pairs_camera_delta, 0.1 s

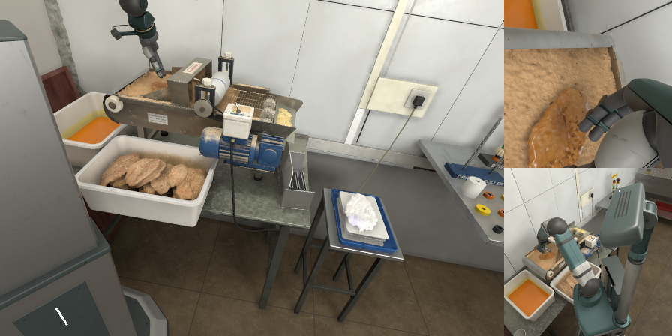R -325 -334 969, 29 85 44, -29 -36 89, 41, tips 16 18 124, 21 75 125, 4 75 125. Base. Camera 1465, 12 -79 -60

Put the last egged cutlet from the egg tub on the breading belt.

position x=+5 y=-19 z=-28 rotation rx=-3.5 ry=+0.0 rz=+2.7 grip=-1 thumb thumb_x=+0 thumb_y=+1 thumb_z=+0 index index_x=+0 index_y=+0 index_z=+0 middle middle_x=+0 middle_y=+0 middle_z=+0 | base forward=+0 left=+0 turn_left=+0.0
